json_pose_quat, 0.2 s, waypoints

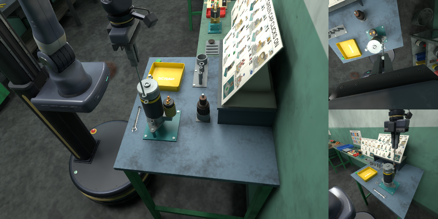R 467 -162 389, -1 -1 -100, 0 -100 1, 9. Base. Camera 705 -664 793, -22 61 -76, 97 17 -14
{"arm": {"position": [0.467, -0.162, 0.389], "rotation": [0.004, 1.000, 0.000, -0.004], "gripper": 0.009}, "base": [0.000, 0.000, 0.000]}

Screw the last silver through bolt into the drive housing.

{"arm": {"position": [0.467, -0.162, 0.365], "gripper": 0.005}}
